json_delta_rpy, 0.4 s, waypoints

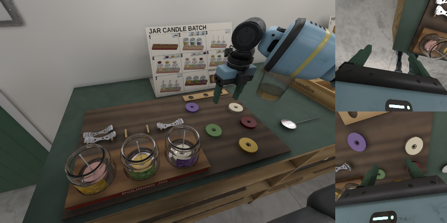R 546 -339 97, 0 1 -100, 0 -100 -1, 71. L 405 302 192, 0 1 -100, -1 -100 -1, 98. Base. Head -16 42. Camera 211 -23 404, 71 -20 -68, -28 -96 0

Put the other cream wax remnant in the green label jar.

{"right": {"position": {"x": 22.1, "y": -75.1, "z": -31.2}, "rotation": {"roll": -0.2, "pitch": -0.2, "yaw": -0.1}}, "left": {"position": {"x": -0.1, "y": 0.0, "z": 0.0}}, "base": {"forward": -0.1, "left": -0.2, "turn_left": 0.0}, "head": {"pan": 0.2, "tilt": -0.1}}
